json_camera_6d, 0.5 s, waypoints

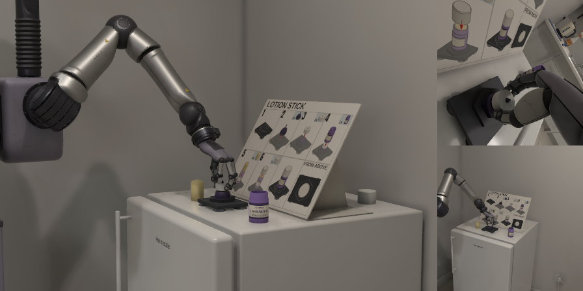R 9 100 1667, 0 99 10, 70 7 -71, 29, tips 13 18 105, 20 60 105, 6 60 105, -8 35 48. Base. Camera 320, 0 -100 -10
{"arm": {"position": [0.009, 0.100, 1.667], "rotation": [0.710, -0.071, 0.701, 0.705, 0.070, -0.706], "gripper": 0.029, "thumb": [0.013, 0.018, 0.105], "index": [0.020, 0.060, 0.105], "middle": [0.006, 0.060, 0.105], "ring": [-0.008, 0.035, 0.048]}, "base": [0.000, 0.000, 0.000]}

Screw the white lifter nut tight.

{"arm": {"position": [0.009, 0.101, 1.669], "rotation": [0.958, 0.026, -0.285, -0.286, 0.095, -0.953], "gripper": 0.015, "thumb": [0.013, 0.029, 0.103], "index": [0.019, 0.057, 0.105], "middle": [0.005, 0.055, 0.103], "ring": [-0.008, 0.036, 0.047]}, "base": [0.000, 0.000, 0.000]}
